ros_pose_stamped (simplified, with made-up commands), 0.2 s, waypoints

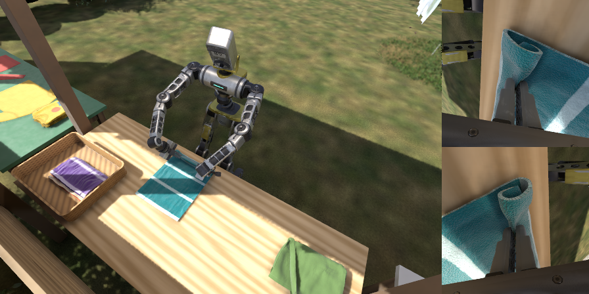R 491 -47 840, -46 35 -81, -86 2 50, 4. L 496 145 840, -48 -30 -82, 86 -2 -50, 4. Base. Camera 1137 570 1936, -59 -30 -75, -51 86 6
right_pose: {position: {x: 0.4911, y: -0.0466, z: 0.8403}, orientation: {x: 0.631, y: -0.713, z: -0.301, w: 0.058}}
right_gripper: {position: 0.0041}
left_pose: {position: {x: 0.4962, y: 0.1454, z: 0.8400}, orientation: {x: -0.655, y: -0.695, z: 0.287, w: 0.078}}
left_gripper: {position: 0.0044}
base: {forward: 0.0000, left: 0.0000, turn_left: 0.000}

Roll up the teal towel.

right_pose: {position: {x: 0.4961, y: -0.0465, z: 0.8355}, orientation: {x: 0.637, y: -0.714, z: -0.287, w: 0.046}}
right_gripper: {position: 0.0049}
left_pose: {position: {x: 0.5021, y: 0.1458, z: 0.8352}, orientation: {x: -0.660, y: -0.697, z: 0.274, w: 0.067}}
left_gripper: {position: 0.0048}
